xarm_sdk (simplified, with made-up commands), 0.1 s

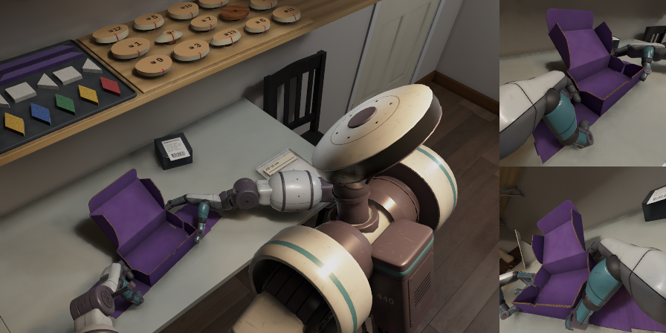R 626 33 837, -6 88 -47, 100 8 2, 119, tips 21 -23 146, 31 136 147, 8 136 152. L 557 265 814, -16 -51 -85, -95 31 -1, 29, tips 24 -24 134, 25 -91 135, 9 -54 93. Base. Camera -151 662 2087, 45 -56 -69, -73 -67 7
right.set_servo_cartesian([626.1, 32.7, 837.2, 178.1, -62.2, 96.2])
right.set_gripper_position(850)
right.move_thumb(20.9, -23.0, 146.4)
right.move_index(30.8, 136.3, 147.3)
right.move_middle(7.7, 135.9, 151.7)
left.set_servo_cartesian([557.5, 265.2, 814.4, -179.4, -32.2, -108.5])
left.set_gripper_position(206)
left.move_thumb(24.1, -23.6, 133.6)
left.move_index(24.6, -91.4, 134.6)
left.move_middle(8.9, -54.3, 93.3)
base.move(0.0, 0.0, 0.0)

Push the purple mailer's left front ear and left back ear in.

right.set_servo_cartesian([626.2, 33.5, 834.0, 180.2, -62.1, 94.3])
right.move_thumb(20.1, -3.0, 151.5)
right.move_index(29.6, 115.0, 152.6)
right.move_middle(5.8, 119.9, 153.7)
left.set_servo_cartesian([558.1, 248.7, 813.4, -179.5, -32.0, -108.6])
left.set_gripper_position(214)
left.move_thumb(24.2, -23.1, 133.9)
left.move_index(24.6, -93.2, 135.1)
left.move_middle(8.9, -54.1, 92.6)
base.move(-0.1, 0.0, 0.0)
